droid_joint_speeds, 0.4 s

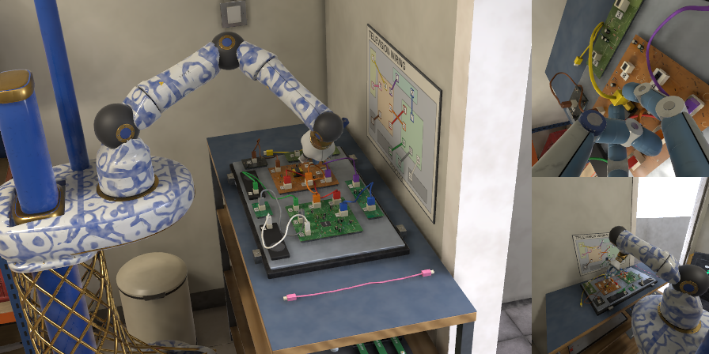R joints 160 -65 126 90 88 98 32, 567 59 102, 2 74 -67, -1 -67 -74, 22, tips 0 30 107, 14 3 150, -13 2 150. Torso joints 590. Base. Camera 107 -1699 1053, 16 86 -49, 97 -22 -6

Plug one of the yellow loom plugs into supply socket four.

[0.11, -0.09, 0.04, -0.30, 0.04, 0.02, 0.08, 0.95, 0.000, 0.000, 0.000, 0.000, 0.000, 0.000, 0.000, 0.000, 0.000, 0.000, 0.000, 0.000, 0.000]
